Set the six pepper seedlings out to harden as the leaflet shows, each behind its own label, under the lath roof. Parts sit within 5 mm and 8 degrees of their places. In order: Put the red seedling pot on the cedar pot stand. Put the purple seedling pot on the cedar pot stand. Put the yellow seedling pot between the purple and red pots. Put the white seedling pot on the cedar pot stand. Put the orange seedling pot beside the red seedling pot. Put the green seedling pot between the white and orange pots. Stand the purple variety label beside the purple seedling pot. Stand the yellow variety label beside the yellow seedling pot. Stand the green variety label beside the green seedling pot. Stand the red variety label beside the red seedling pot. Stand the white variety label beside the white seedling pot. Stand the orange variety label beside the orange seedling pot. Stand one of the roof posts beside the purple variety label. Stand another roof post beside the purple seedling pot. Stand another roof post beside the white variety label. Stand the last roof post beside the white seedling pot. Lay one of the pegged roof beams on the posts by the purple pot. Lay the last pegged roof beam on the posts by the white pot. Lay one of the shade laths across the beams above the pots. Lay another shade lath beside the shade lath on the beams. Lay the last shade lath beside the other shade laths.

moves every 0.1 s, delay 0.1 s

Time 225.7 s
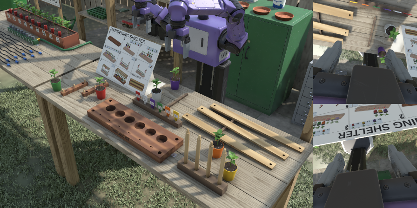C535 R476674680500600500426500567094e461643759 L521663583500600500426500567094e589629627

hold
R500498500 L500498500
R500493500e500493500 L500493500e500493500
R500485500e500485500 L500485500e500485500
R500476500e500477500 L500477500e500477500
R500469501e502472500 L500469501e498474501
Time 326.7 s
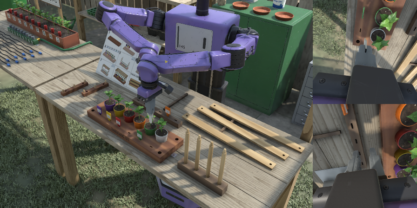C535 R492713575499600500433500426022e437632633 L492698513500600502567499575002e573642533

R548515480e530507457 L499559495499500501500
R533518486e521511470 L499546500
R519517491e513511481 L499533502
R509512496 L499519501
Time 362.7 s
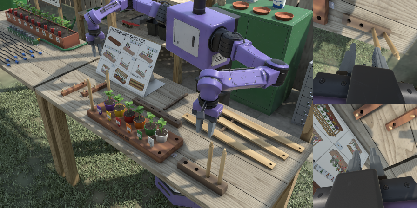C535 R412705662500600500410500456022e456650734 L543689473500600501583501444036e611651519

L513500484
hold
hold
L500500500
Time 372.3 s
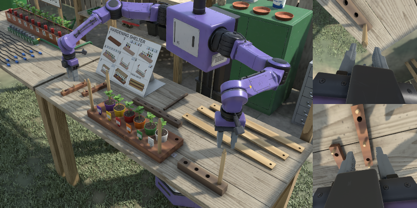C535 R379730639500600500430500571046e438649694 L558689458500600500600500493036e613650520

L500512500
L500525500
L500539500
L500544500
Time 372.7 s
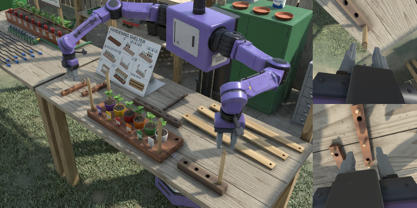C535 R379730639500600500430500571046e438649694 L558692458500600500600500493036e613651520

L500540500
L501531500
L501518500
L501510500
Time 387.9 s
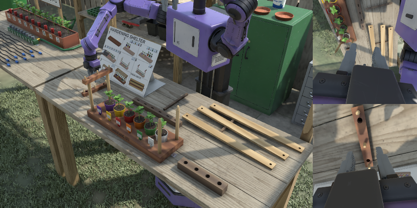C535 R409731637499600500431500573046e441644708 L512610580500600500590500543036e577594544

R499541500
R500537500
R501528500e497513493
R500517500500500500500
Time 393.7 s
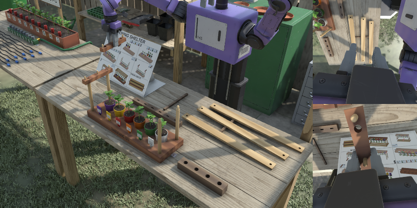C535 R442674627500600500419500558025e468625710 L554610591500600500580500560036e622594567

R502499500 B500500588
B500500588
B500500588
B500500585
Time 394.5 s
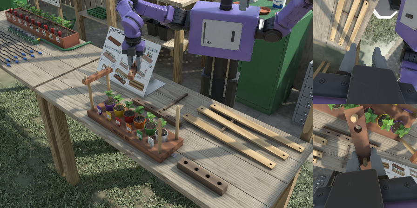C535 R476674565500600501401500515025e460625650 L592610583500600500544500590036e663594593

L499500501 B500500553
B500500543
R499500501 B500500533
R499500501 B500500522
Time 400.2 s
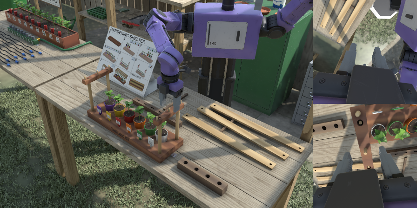C535 R512685511500600500423500564058e497627594 L605610585500600500528500596036e675594608

R563496516501462499500e508495498
R566504518501458499500e509499496
R565508517501456499500e513502493
R563509517501456500500e516504492
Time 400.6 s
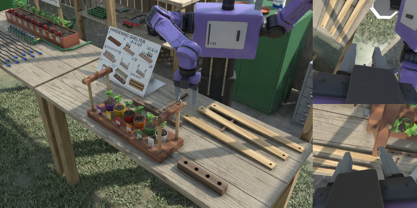C535 R530682516500600501404500529058e500625594 L605610585500600500528500596036e676594608

R562509516501456500500e519506490
R562508517501456500500e523507489
R563509517501457500500e525508489
R560510516501460500500e527510489
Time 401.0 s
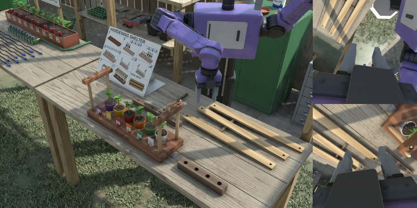C535 R551685522499600502402499479058e506626591 L605610585500600500528500596036e676594608

R556512514501464500500e528511489
R547515512501470500500e525512491
R538517510501476500500e521512492
R526518507500483500500
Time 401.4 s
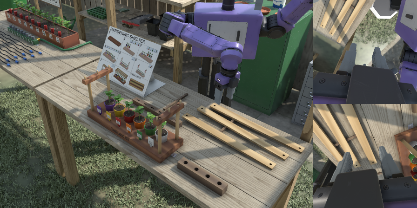C535 R570689527497600503420499440058e515629587 L605610585500600500528500596036e676594608

R516517504500488500500
R507512502
hold
R500502500500499499500
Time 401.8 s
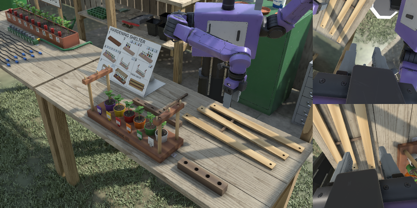C535 R577695529496600503431500427058e519633586 L605611585500600500528500596036e676594608

hold
hold
hold
R500510500
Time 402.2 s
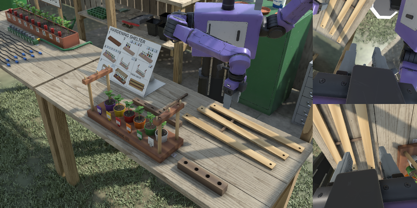C535 R577695528497600503432500427058e518633585 L605611585500600500528500596036e676594608

R500522500
R500541500
R500555500e500527494
R500566500e502534493
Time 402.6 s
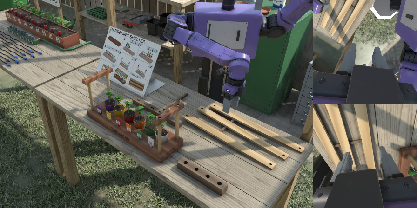C535 R577703528497600503432500427058e518635585 L605610585500600500528500596036e676594608

R500569500e504538493
R500564500e507535494
R500556500e506529497
R500542500e505523498
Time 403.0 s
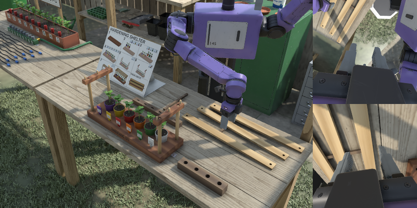C535 R577725528497600503432500427058e520647583 L605611585500600500528500596036e676594608

R500530500
R500516500
R500508500
hold
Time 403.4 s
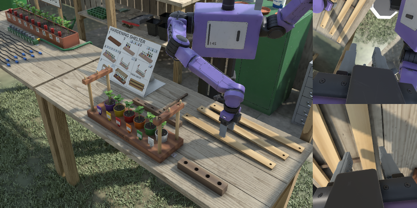C535 R577735528497600503432500427058e521653582 L605610585500600500528500596036e676594608

hold
hold
R500511500
R500522500
R500529501500500501500
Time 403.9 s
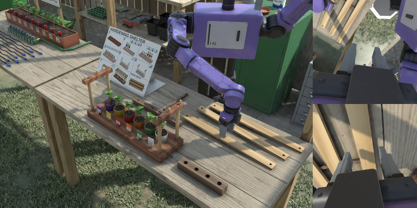C535 R577736528497600503432500427058e521654582 L605610585500600500528500596036e676594608

R500526500
R500517501
R500510500
hold
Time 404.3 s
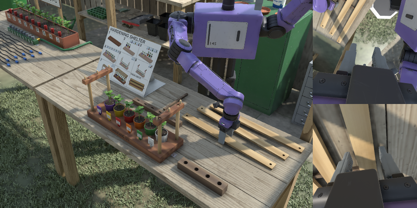C535 R577744528497600503432500427058e524658582 L605611585500600500528500596036e676594608

hold
hold
R500500500500500500474
hold
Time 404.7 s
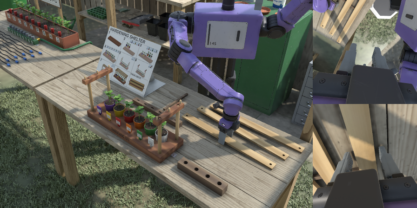C535 R577745528497600503432500427057e524659582 L605610585500600500528500596036e676594608

hold
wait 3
R500487500500500500490e495496500
R500472500
R500449500
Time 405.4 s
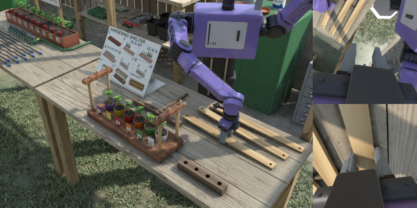C535 R577745528496600503432500427039e524659582 L605611585500600500528500596036e676594608

R499433500500500499500
R497421500e485458503
R493417501e483458506
R483418502e478459509
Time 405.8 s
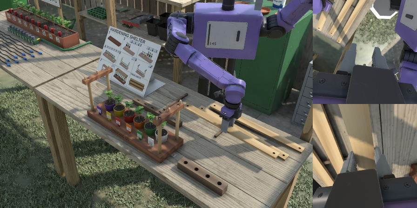C535 R577726528497600502432500427039e520648583 L605611585500600500528500596036e676594608

R472421502500500500500e473459513
R457429503e464463517
R445437504e457469521
R433450504500499499500e451476524
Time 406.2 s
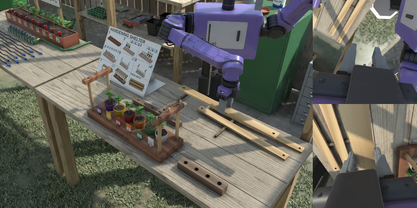C535 R570700529497600502432500427039e511635586 L605611585500600500528500596036e676594608

R425462505e448485526
R420473505e447493529
R417481506500500500500e449499530
R415484506e452502531
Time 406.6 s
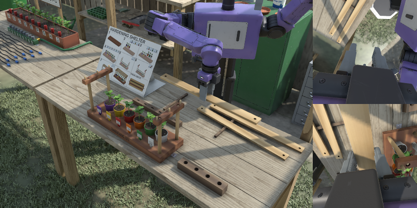C535 R547686530499600501433500426039e494629594 L605610585500600500528500596036e676594608

R415487506500500500500e457504531
R415487506e462505531
R415487506e467506530
R415487506500500500500e471507528
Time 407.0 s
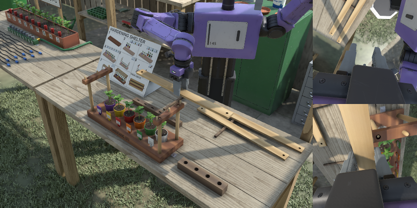C535 R520681531499600501433500426039e479630604 L605611585500600500528500596036e676594608

R414487505e475508527
R415488505e480508522
R414490505500500500500
R416495506
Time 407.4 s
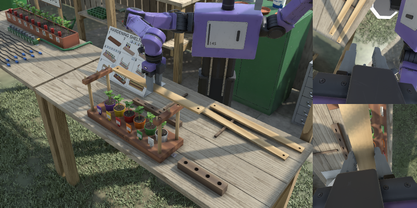C535 R492677533500600501433500426039e471632613 L605610585500600500528500596036e676594608

R419501506499500500500
R430511505
R443520504
R463525503e494516502
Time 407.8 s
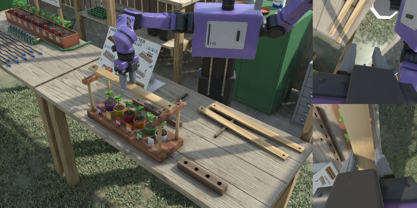C535 R466676534500600500433500426039e467635617 L605610585500600500528500596036e676594608

R480525501
R493517500
R498509500
hold
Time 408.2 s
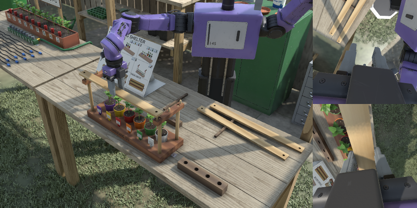C535 R456684535500600500433500426039e465639618 L605611585500600500528500596036e676594608

hold
hold
hold
R501500500500499500500
R502501500500498500500
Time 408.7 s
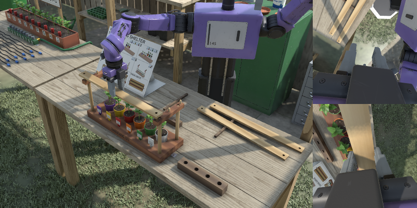C535 R456685535500600500433500426039e465639618 L605610585500600500528500596036e676594608

hold
R502501501500500500500
hold
hold
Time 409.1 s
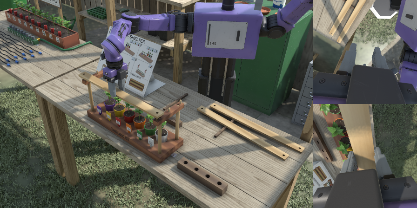C535 R456685535500600500434500425039e465639618 L605610585500600500528500596036e676594608

R500500500
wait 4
R500501500
R500502500
R500504501
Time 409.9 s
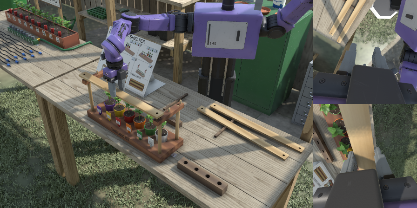C535 R456685535500600500434500425039e465640618 L605610585500600500528500596036e676594608

R500505501
R500506501
R500506500
R500506500
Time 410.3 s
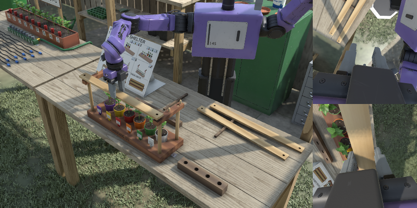C535 R456687535500600500434500425039e465640618 L605611585500600500528500596036e676594608

R501505500
R501505500
R500505500
R500505500
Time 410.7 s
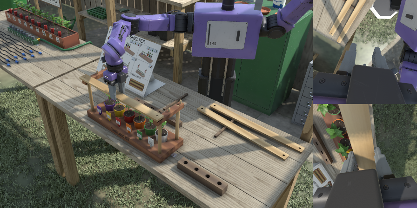C535 R456689535500600500434500425039e465641618 L605611585500600500528500596036e676594608

R500505500
hold
hold
hold
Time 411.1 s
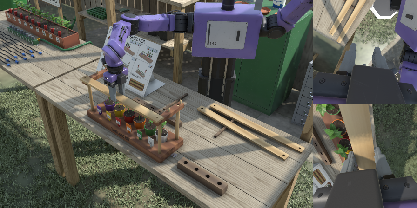C535 R456691535500600500434500425039e464641618 L605610585500600500528500596036e676594608

hold
R500500500500500500519
hold
hold
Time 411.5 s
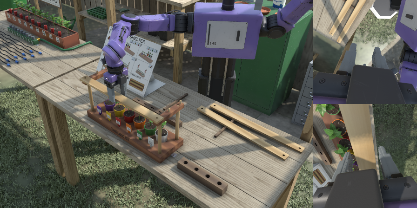C535 R456691535500600500434500425058e464641618 L605610585500600500528500596036e676594608

hold
R500494501
R500485501
R509475501
R524470501500501500500
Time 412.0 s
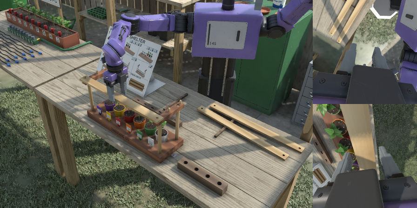C535 R456689535500600500434500425058e465641618 L605611585500600500528500596036e676594608

R545475502
R563486503e502490500
R575498504e503493497
R581505504501501500500e505495494
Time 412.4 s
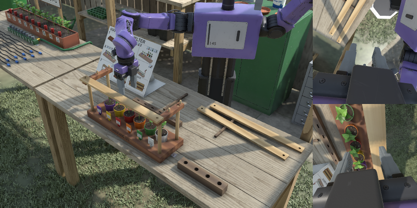C535 R470681536499600500433499426058e465636619 L605610585500600500528500596036e676594608

R582508504e509494488
R583509504501501500500e513493483
R583510505e516492480
R583510505501501500500e520491477
